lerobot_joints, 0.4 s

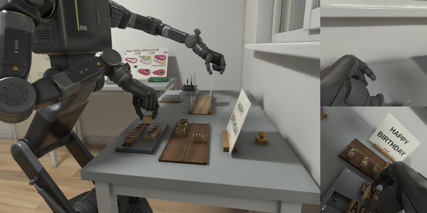R joints 20 30 -64 129 -6 -87 60, 326 -58 66, 8 1 -100, 98 16 8, 14, tips 15 26 124, 15 66 125, 6 44 63, -10 41 57, -22 41 52. L joints 57 81 -77 102 88 -19 44, 483 351 172, 16 -62 -77, -97 -26 0, 19, tips 15 -23 124, 15 -70 125, 6 -44 75, -10 -40 66, -21 -39 60. Torso joints 313. Base. Camera 674 -733 292, -39 88 -25, 92 40 -4
{"right_j1.pos": 19.9, "right_j2.pos": 30.4, "right_j3.pos": -63.7, "right_j4.pos": 129.2, "right_j5.pos": -5.8, "right_j6.pos": -86.8, "right_j7.pos": 60.2, "right_grip.pos": 14, "right_thumb_x.pos": 15.3, "right_thumb_y.pos": 26.4, "right_thumb_z.pos": 123.8, "right_index_x.pos": 14.8, "right_index_y.pos": 66.1, "right_index_z.pos": 125.0, "right_middle_x.pos": 6.4, "right_middle_y.pos": 44.4, "right_middle_z.pos": 63.0, "right_ring_x.pos": -10.3, "right_ring_y.pos": 41.4, "right_ring_z.pos": 56.8, "right_little_x.pos": -21.6, "right_little_y.pos": 40.7, "right_little_z.pos": 51.6, "left_j1.pos": 56.7, "left_j2.pos": 81.1, "left_j3.pos": -76.6, "left_j4.pos": 102.3, "left_j5.pos": 88.5, "left_j6.pos": -19.0, "left_j7.pos": 44.3, "left_grip.pos": 20, "left_thumb_x.pos": 15.2, "left_thumb_y.pos": -23.0, "left_thumb_z.pos": 124.1, "left_index_x.pos": 15.3, "left_index_y.pos": -70.4, "left_index_z.pos": 125.3, "left_middle_x.pos": 6.3, "left_middle_y.pos": -43.5, "left_middle_z.pos": 74.7, "left_ring_x.pos": -9.6, "left_ring_y.pos": -39.8, "left_ring_z.pos": 66.2, "left_little_x.pos": -21.2, "left_little_y.pos": -38.9, "left_little_z.pos": 59.9, "t1.pos": 313.3, "forward.pos": 0.0, "left.pos": 0.0, "turn_left.pos": 0.0}

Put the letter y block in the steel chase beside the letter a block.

{"right_j1.pos": 16.1, "right_j2.pos": 26.4, "right_j3.pos": -70.0, "right_j4.pos": 128.0, "right_j5.pos": -15.5, "right_j6.pos": -87.3, "right_j7.pos": 63.2, "right_grip.pos": 0, "right_thumb_x.pos": 16.2, "right_thumb_y.pos": 39.6, "right_thumb_z.pos": 120.4, "right_index_x.pos": 17.1, "right_index_y.pos": 53.1, "right_index_z.pos": 121.4, "right_middle_x.pos": 6.4, "right_middle_y.pos": 44.0, "right_middle_z.pos": 63.1, "right_ring_x.pos": -10.6, "right_ring_y.pos": 41.5, "right_ring_z.pos": 56.6, "right_little_x.pos": -21.3, "right_little_y.pos": 41.0, "right_little_z.pos": 51.1, "left_j1.pos": 56.8, "left_j2.pos": 81.1, "left_j3.pos": -76.6, "left_j4.pos": 102.3, "left_j5.pos": 88.3, "left_j6.pos": -19.1, "left_j7.pos": 44.4, "left_grip.pos": 20, "left_thumb_x.pos": 15.3, "left_thumb_y.pos": -22.8, "left_thumb_z.pos": 124.9, "left_index_x.pos": 14.9, "left_index_y.pos": -69.9, "left_index_z.pos": 125.4, "left_middle_x.pos": 5.7, "left_middle_y.pos": -43.6, "left_middle_z.pos": 73.9, "left_ring_x.pos": -9.7, "left_ring_y.pos": -39.8, "left_ring_z.pos": 66.2, "left_little_x.pos": -20.6, "left_little_y.pos": -38.9, "left_little_z.pos": 59.3, "t1.pos": 312.6, "forward.pos": 0.2, "left.pos": 0.0, "turn_left.pos": 0.0}
